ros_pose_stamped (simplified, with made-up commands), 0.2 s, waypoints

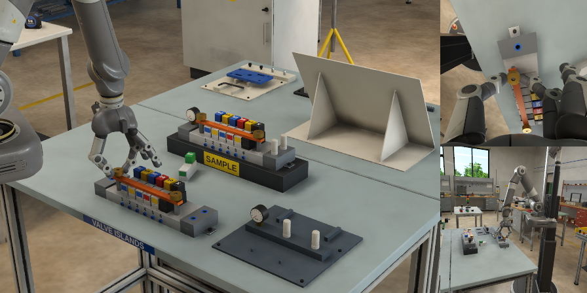R 386 104 95, 0 0 -100, 99 12 0, 22, tips 0 -24 175, 30 99 175, 0 21 177, -30 100 174. Base. Camera -142 -1549 938, 41 81 -42, 89 -46 -2
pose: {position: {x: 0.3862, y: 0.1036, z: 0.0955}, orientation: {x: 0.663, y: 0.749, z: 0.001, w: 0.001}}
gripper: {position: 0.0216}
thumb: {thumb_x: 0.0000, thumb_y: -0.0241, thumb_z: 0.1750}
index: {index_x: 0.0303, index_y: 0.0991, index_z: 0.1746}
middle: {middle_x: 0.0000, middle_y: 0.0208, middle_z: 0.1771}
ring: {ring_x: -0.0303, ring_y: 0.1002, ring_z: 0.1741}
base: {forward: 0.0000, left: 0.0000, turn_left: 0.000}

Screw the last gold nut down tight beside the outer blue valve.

pose: {position: {x: 0.3862, y: 0.1038, z: 0.0954}, orientation: {x: 0.675, y: 0.738, z: 0.001, w: 0.001}}
gripper: {position: 0.0071}
thumb: {thumb_x: 0.0000, thumb_y: -0.0019, thumb_z: 0.1662}
index: {index_x: 0.0303, index_y: 0.0974, index_z: 0.1755}
middle: {middle_x: 0.0000, middle_y: -0.0125, middle_z: 0.1610}
ring: {ring_x: -0.0303, ring_y: 0.0963, ring_z: 0.1754}
